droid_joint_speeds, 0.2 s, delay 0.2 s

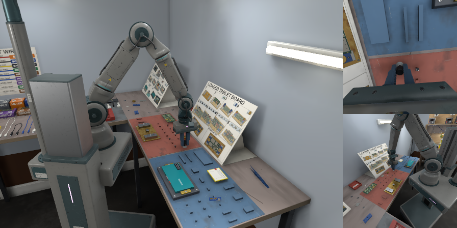R joints 62 32 -12 123 14 26 -112, 188 -395 22, 0 0 -100, -46 89 0, 17. Torso joints 490. Base. Camera -817 -456 636, 90 12 -41, 12 -99 0

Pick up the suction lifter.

[0.02, -0.35, -0.12, 0.03, -0.16, 0.32, 0.00, 1.00, -0.001, 0.000, 0.000, 0.00]
